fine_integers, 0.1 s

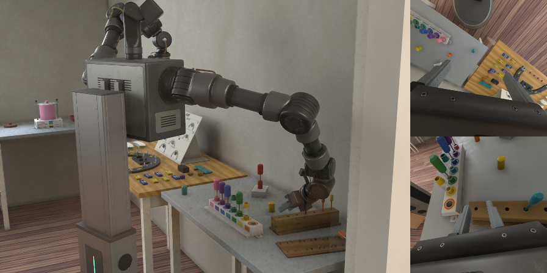R 365 -455 96, 14 77 -62, 97 -24 -8, 33. L 331 159 501, 0 0 -100, 0 100 0, 110. Base. Camera -1040 -1374 734, 71 67 -21, 68 -73 -2
36473,-45485,9592,-19167,-14411,-8474,3299,33140,15920,50052,10,-31415,-10,11000,0,0,0

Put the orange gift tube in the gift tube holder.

39275,-50907,9091,-20793,-14415,-7551,3298,33126,15945,50060,13,-31416,-4,11000,-1,0,-2
